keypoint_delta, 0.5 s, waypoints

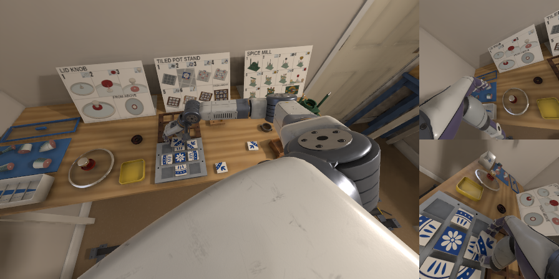R -170 599 376, 1 100 0, -100 1 1, 47, tips 14 15 124, 24 77 125, 6 77 125, -10 43 56, -22 41 51. L -496 213 159, 0 100 0, 57 0 -82, 96, tips 15 12 123, 21 -106 124, 4 -106 125, -13 -107 122, -28 -104 102. Base. Head -35 57. Camera 661, 0 84 54, 100 0 0

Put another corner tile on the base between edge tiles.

R447516480481502509512500491t500512498i499495500m500494499r500499500l501500501 L500500500500500501500499501 B500500500
